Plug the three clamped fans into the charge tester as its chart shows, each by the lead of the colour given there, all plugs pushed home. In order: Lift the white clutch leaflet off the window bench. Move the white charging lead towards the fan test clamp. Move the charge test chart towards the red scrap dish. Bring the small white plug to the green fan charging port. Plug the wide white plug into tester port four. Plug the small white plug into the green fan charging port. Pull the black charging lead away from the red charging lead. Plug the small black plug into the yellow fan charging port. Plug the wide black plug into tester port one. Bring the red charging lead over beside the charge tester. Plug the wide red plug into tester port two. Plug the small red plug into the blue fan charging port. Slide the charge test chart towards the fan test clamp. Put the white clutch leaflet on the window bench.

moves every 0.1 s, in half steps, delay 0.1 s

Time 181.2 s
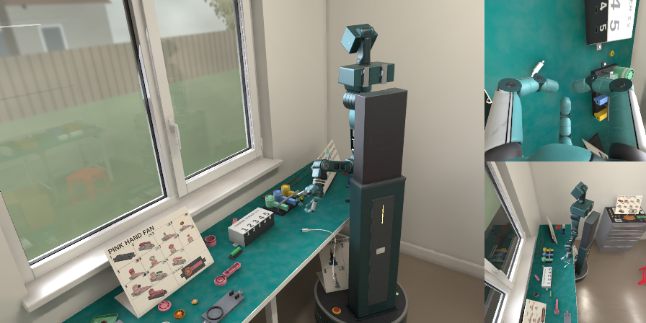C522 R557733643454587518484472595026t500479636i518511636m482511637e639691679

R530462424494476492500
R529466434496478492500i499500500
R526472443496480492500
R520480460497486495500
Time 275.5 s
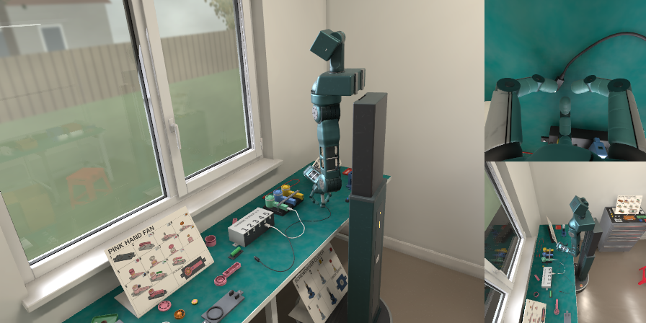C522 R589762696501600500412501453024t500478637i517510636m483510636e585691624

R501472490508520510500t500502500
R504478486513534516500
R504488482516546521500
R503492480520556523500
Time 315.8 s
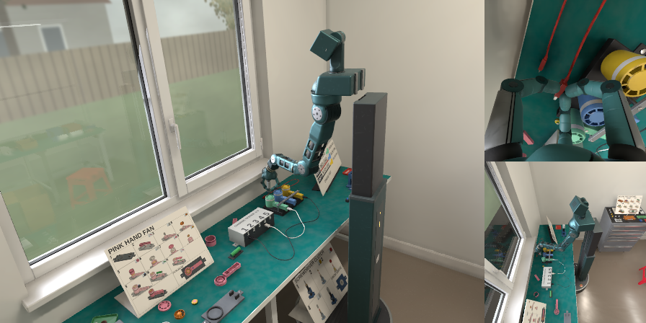C522 R518750731498600501572502431008t500482637i508505634m492505633e566684662

R506474494499496498500
R509468495499492494500
R511462494497482490500
R511458494495474487500
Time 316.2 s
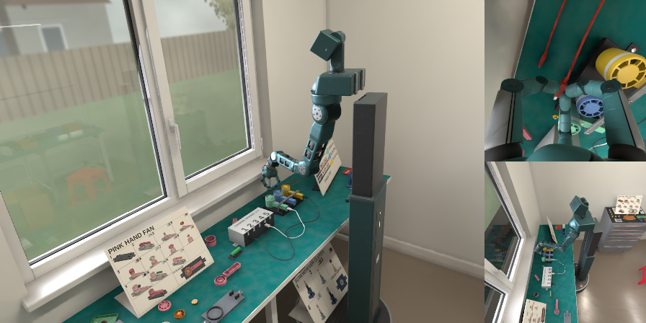C522 R519744730500600501574500433008t500482637i508505634m492505633e566685662

R508458498493466483500
R507464501490458478500
R506470503490450474500
R506476503490446474500
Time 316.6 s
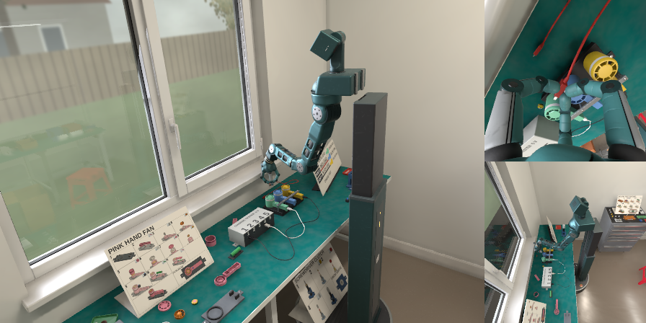C522 R522736730513599498588487454008t500482637i508505634m492505633e564682666

R505476502492446473500
R505476502495448471500
R506474503501450468500t500512493m507495493
R508474502505452468500
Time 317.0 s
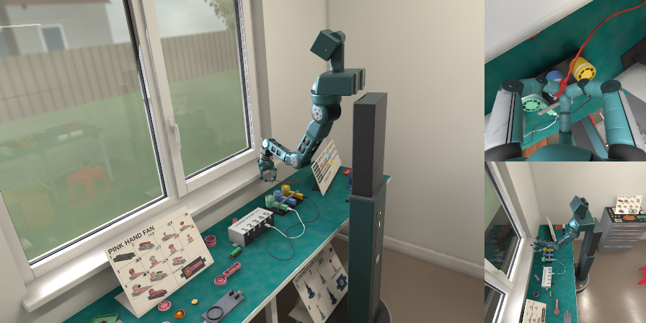C522 R523731730531595501594469488008t500482637i508505634m492505633e557677673

R510472501511452466500
R510470501517452465500
R512470500519454464500
R514472501522454465500
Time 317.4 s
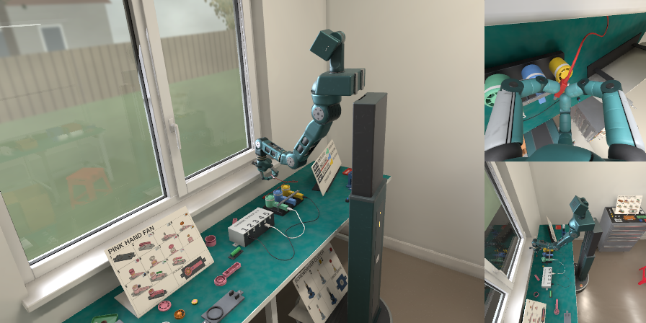C522 R526724732552582526579443521008t500482637i508505634m492505633e552676671

R514472501524454464500
R516472500524454464500
R517470502523454467500
R517468502521452468500
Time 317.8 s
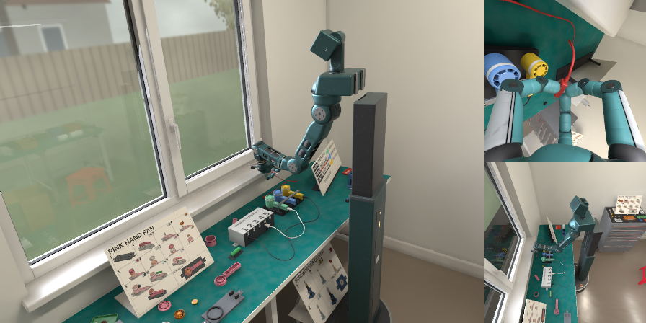C522 R529718733557563553555423532008t500482637i508505634m492505633e553681662

R521462505520450471500
R526456506519448476500
R533448509514446483500
R535442513511446487500
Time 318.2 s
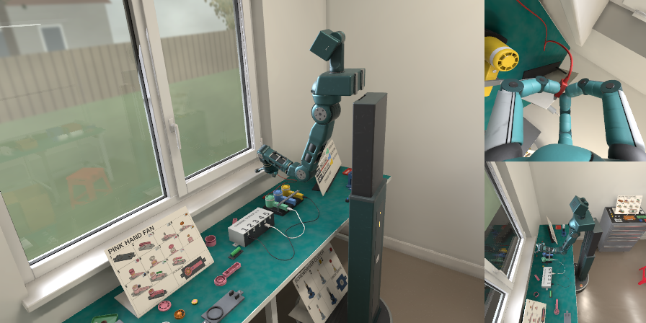C522 R533709734543541580524409534008t500482637i508505634m492505633e563687651

R535436515506448485500
R533432514504450482500
R528432514503456473500
R524436514506462465500
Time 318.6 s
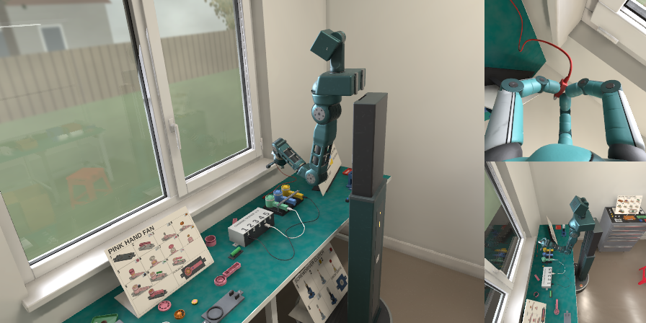C522 R540694738508532594497405532008t500482637i508505634m492505633e574690645

R518442513505470456500
R513444511509476450500
R510442510511480446500
R509440509512484443500
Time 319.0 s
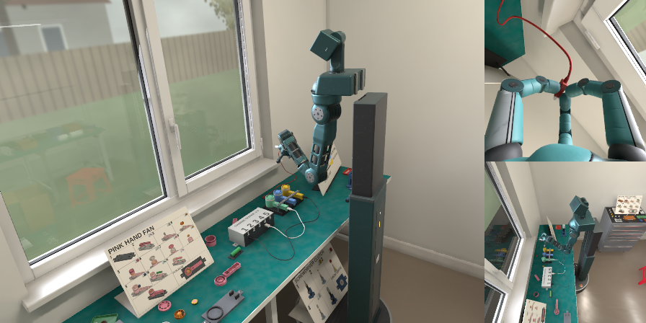C522 R544682740495529596466409525008t500482637i508505634m492505633e573689648

R510430510511488446500
R509422511512490448500
R501412511514488451500
R494404510516486455500
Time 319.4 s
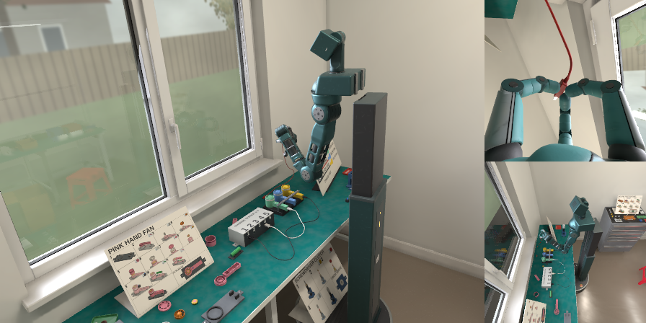C522 R547665743494522597427433511008t500482637i508505633m492505633e567687653

R484396509518482458500
R472394504519478460500
R462394501520474462500
R454394496521472463500
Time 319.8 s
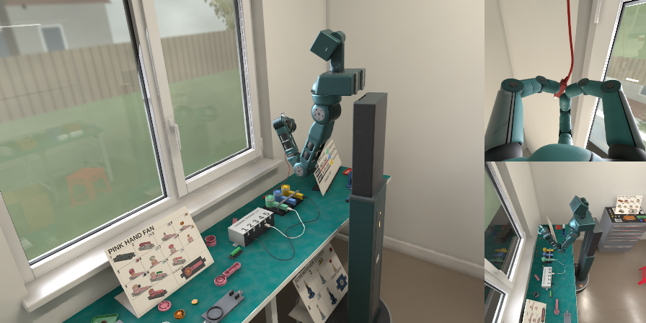C522 R543643744486513598409459493008t500482637i508505633m492505633e560684660

R450402493522472465500
R451410495522474470500
R458426494519478476500t500511494i494495494m507495492
R466442496514484481500
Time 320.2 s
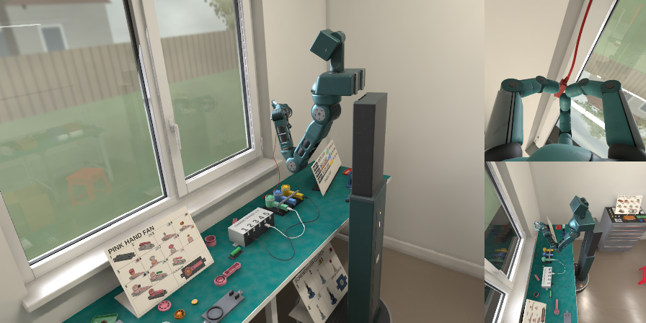C522 R533621743469504595406487469008t500482637i508505633m492505633e551678666

R477460496511488487500
R487476498507494492500t500512492m506497495
R495490498
R497498499
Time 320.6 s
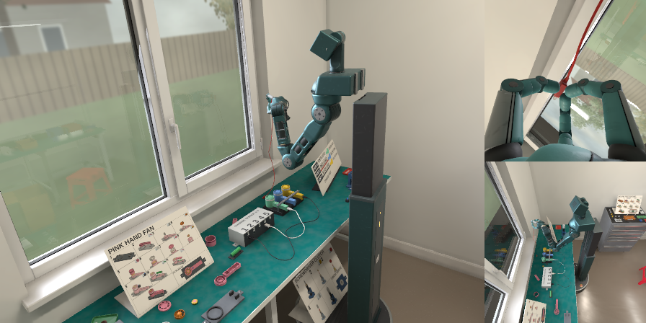C522 R527612742461501592408500461008t500482638i508504633m492505633e547675669

R500500500501498502500
R500500500
R500500500500500500500
hold
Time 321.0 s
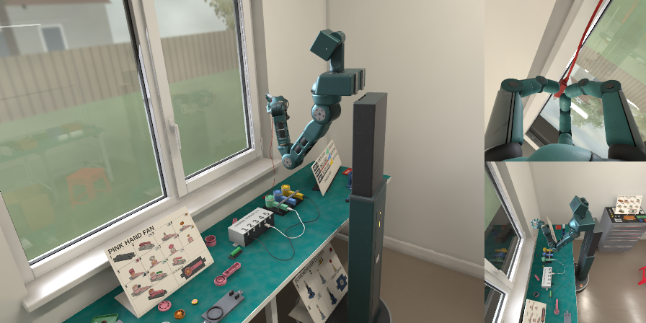C522 R527611742460500592408500460008t500482637i508504633m492505633e547675669

R500500500
hold
hold
hold
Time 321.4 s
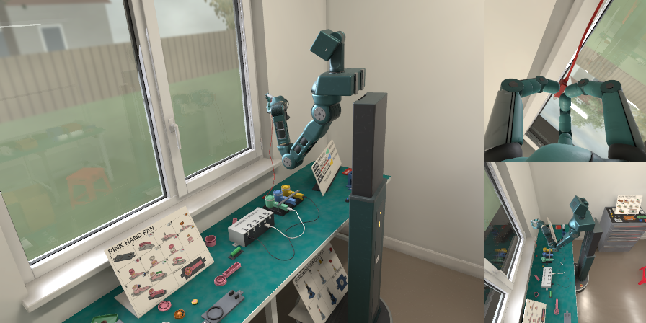C522 R526611742460500592408500460008t500482637i508504633m492505633e547675669

R497494499500498500500
R493484499500496500500
R487470498500492500500
R482456496500488500500
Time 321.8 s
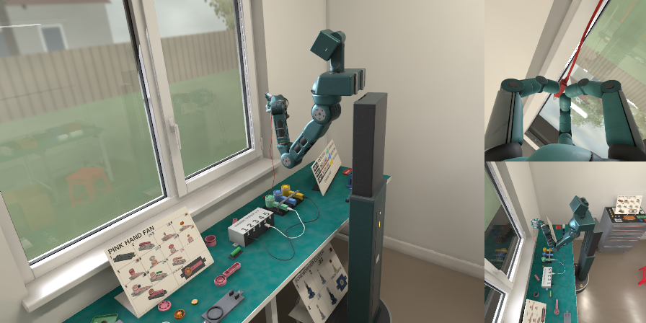C522 R526610742459500591409500459008t500482637i508504633m492505633e546673670

R477440496500482500500
R475428496500478500500
R475420496500472500500
R475412496500468500500
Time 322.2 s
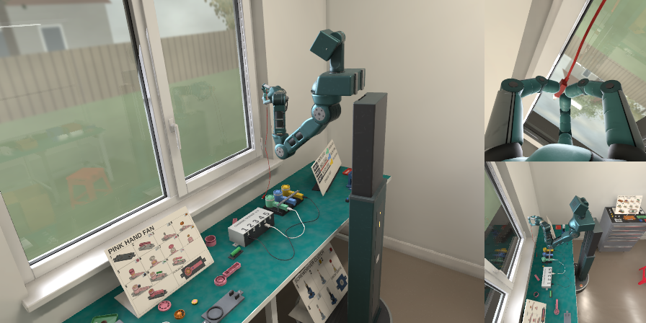C522 R520596741446500584416500446008t500482637i508504633m492505633e539663679

R479410495500462500500
R485410497500458500500
R495410496500454500500
R505412493500452500500
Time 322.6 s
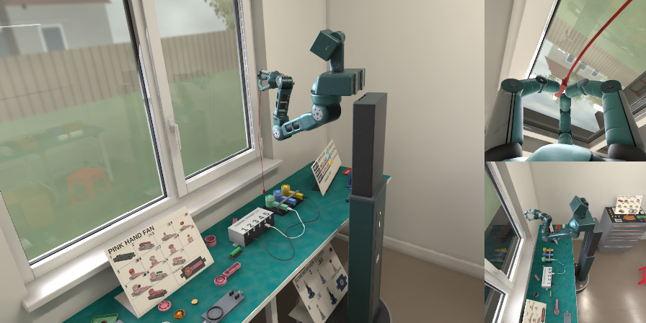C522 R515576740424500565435500424008t500482637i508504633m492505633e539643697

R524420489500454500500
R538428486500456500500
R554440477498462501500
R567456472499470503500
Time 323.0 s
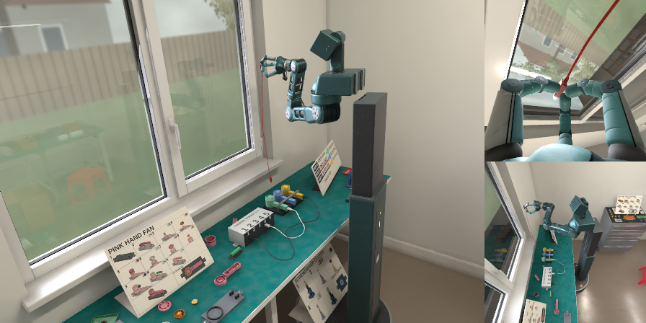C522 R520559736407501537463501407008t500482637i508504633m492505633e559624714

R578470468499478503500
R584482465498484501500
R587492463500490500500
R587498463
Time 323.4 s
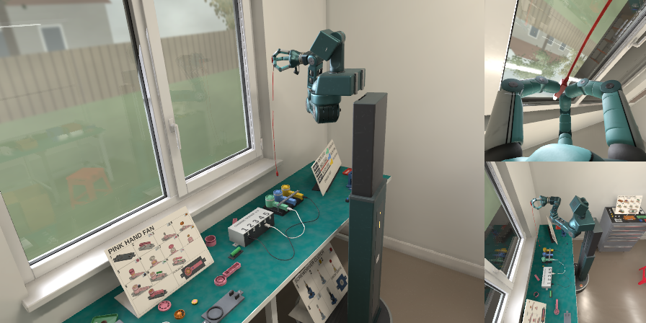C522 R534554730403501524476500403008t500482637i508504633m492505633e587616719

R587502463
R585502464t500513491i494496495m505496496
R585500464
R586502466
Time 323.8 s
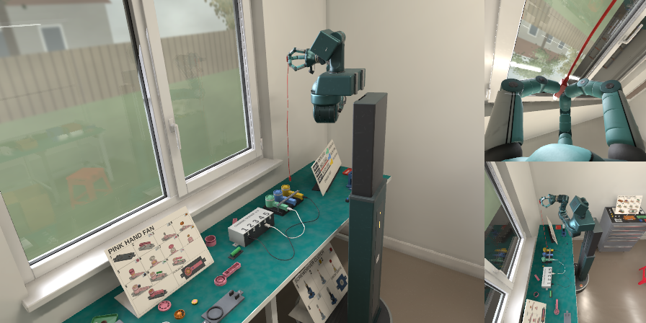C522 R556554721403500523477500403008t500482637i508504633m492505633e614615713

R588506465
R588510465
R584516465
R577524469
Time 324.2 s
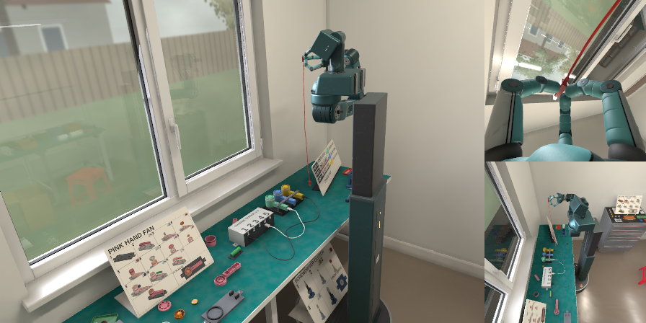C522 R575555713403500523477500403008t500482637i508504633m492505633e637618699

R565538473
R554550477
R540562482t500512492m506496495
R532568487
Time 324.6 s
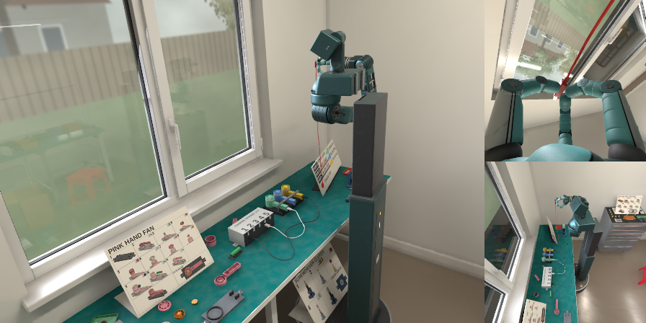C522 R588563708403500522478500403008t500482637i508504633m492505633e649628685

R526572486
R522576481
R519578476
R516578471
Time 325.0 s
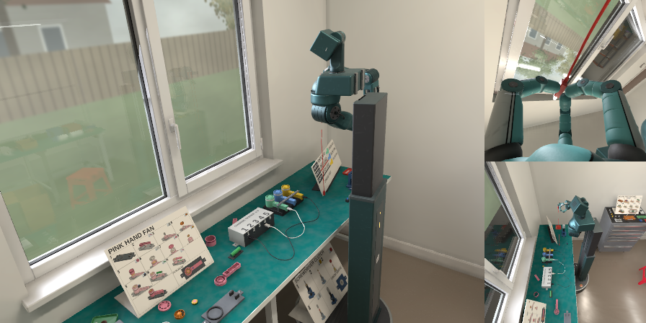C522 R594581704403500522478500403008t500482637i508504633m492505633e647645675

R513578465499498498500
R507582462499496498500
R491586459500490500500
R478588460500484500500
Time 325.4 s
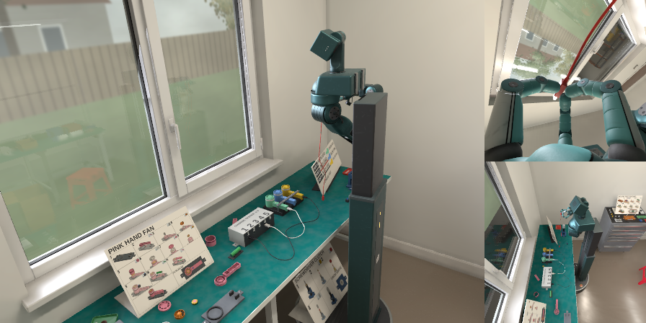C522 R597596697402500521479500402008t500482637i508504633m492505633e641661664

R463590461499476498500
R452594463499468498500
R444594465500462500500
R441594467500458500500
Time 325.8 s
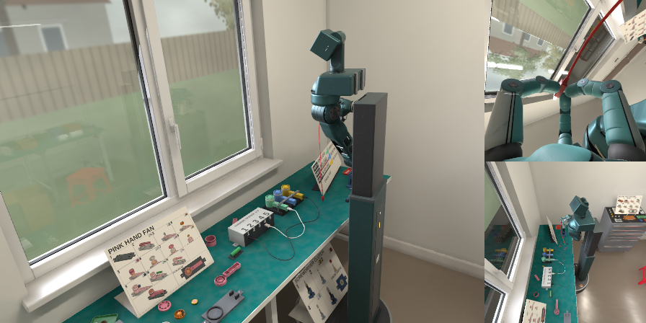C522 R589616688400500505495500400008t500482637i508504633m492505633e625677656

R439594467501462497500
R438596466501470497500
R437594464499476498500
R437594464499480498500
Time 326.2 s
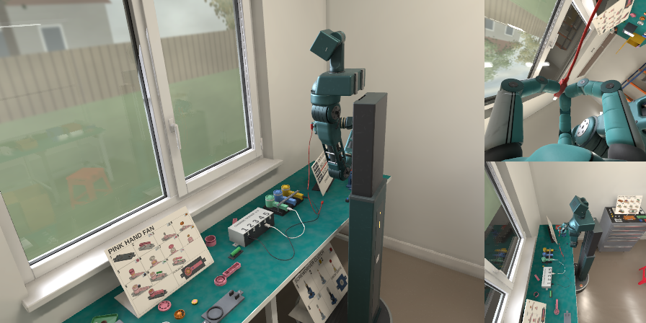C522 R574639679403499475525500403008t500482637i508504633m492505633e603687649

R440590465501486497500
R446582468502490499500
R456566474502492499500
R465552483499492498500
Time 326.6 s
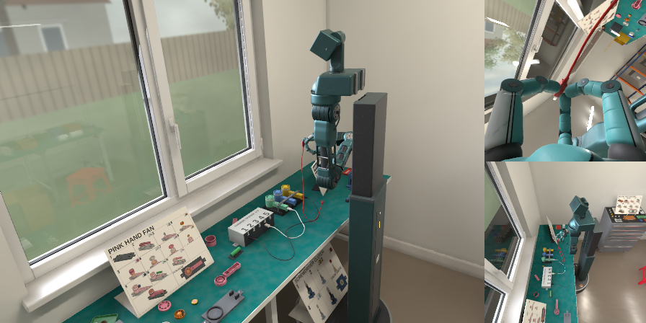C522 R563656672406499465535500406008t500482637i508504633m492505633e584691635

R477536487499494498500
R486522492502496499500
R494510497502498499500
hold
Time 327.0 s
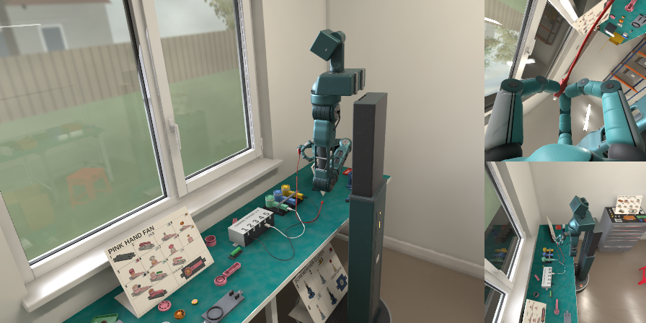C522 R557665668408500460540500408008t500482637i508504633m492505633e579691628

hold
hold
hold
hold
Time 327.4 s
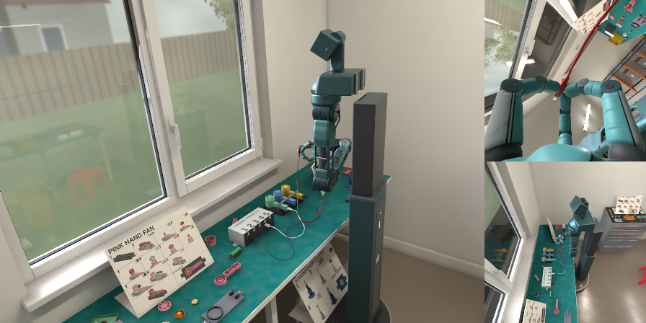C522 R557665669408500460540500408008t500482637i508504633m492505633e579691628

hold
hold
hold
R496506497501498497500
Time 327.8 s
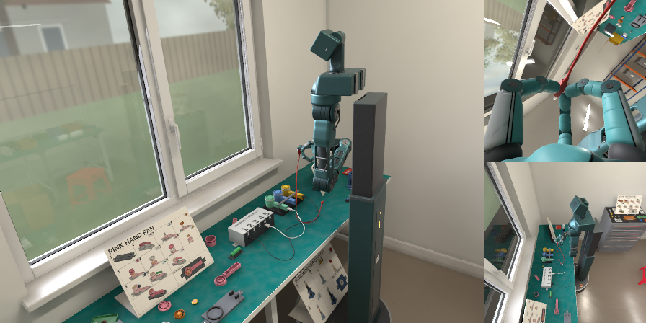C522 R557665669408500461539500408008t500482637i508504633m492505633e579691628

R490514494503496494500
R481526490507492487500
R472538486509486479500
R463552479510482472500
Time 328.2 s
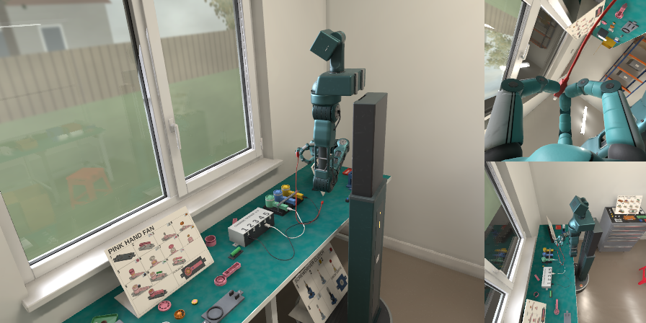C522 R554670667410508456544500410008t500482637i508504633m492505633e578691627

R458564473508480466500
R451576465505478459500
R450582459500478454500
R452584454492480452500
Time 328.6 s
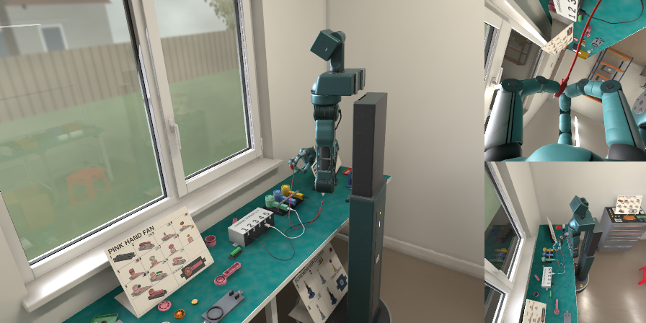C522 R546683661422529445555492417008t500482637i508504633m492505633e579690622

R456582453486482450500
R460580451482486446500
R462578452483490443500
R467572452487496443500
